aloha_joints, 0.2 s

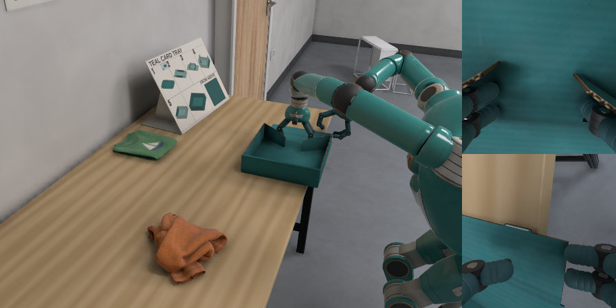R joints 70 98 -36 144 69 -77 -113, 442 -281 815, 45 -2 -90, -89 -11 -44, 41, tips 0 -30 130, 12 28 130, -12 28 130. L joints 141 10 -107 47 -55 78 58, 550 -148 819, -1 0 -100, 100 -2 -1, 74, tips 0 46 145, 12 -45 146, -12 -45 146. Torso joints 323. Base. Camera 383 1286 1548, 24 -84 -48, -96 -29 3
[2.454, 0.168, -1.859, 0.822, -0.954, 1.357, 1.021, 0.59, 0.000, 0.046, 0.145, 0.012, -0.045, 0.146, -0.012, -0.045, 0.146, 1.219, 1.710, -0.621, 2.514, 1.205, -1.343, -1.978, 0.33, 0.000, -0.030, 0.130, 0.012, 0.028, 0.130, -0.012, 0.028, 0.130, 0.323, 0.000, 0.000, 0.000]

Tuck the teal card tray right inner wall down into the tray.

[2.452, 0.168, -1.864, 0.833, -0.960, 1.345, 1.027, 0.58, 0.000, 0.046, 0.146, 0.012, -0.045, 0.147, -0.012, -0.044, 0.147, 1.209, 1.711, -0.620, 2.510, 1.210, -1.341, -1.928, 0.33, 0.000, -0.030, 0.129, 0.012, 0.029, 0.130, -0.012, 0.028, 0.130, 0.323, 0.000, 0.000, 0.000]
